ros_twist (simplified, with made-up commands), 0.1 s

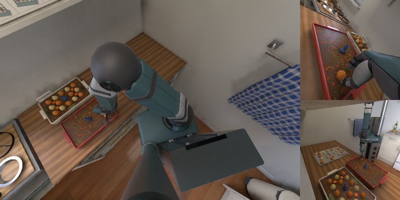R 243 434 85, -1 3 -100, 44 90 2, 39, tips 15 20 124, 21 73 125, 4 74 125. Base. Camera -6 159 790, 35 -9 -93, -25 -97 0

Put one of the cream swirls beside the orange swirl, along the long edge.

twist: {linear: {x: 0.144, y: -0.143, z: 0.055}, angular: {x: 0.00, y: -0.01, z: -0.46}}
gripper: {position: 0.039}
thumb: {thumb_x: 0.000, thumb_y: 0.000, thumb_z: 0.000}
index: {index_x: 0.000, index_y: 0.000, index_z: 0.000}
middle: {middle_x: 0.000, middle_y: 0.000, middle_z: 0.000}
cmd_vel: {linear: {x: 0.000, y: 0.000}, angular: {z: 0.00}}
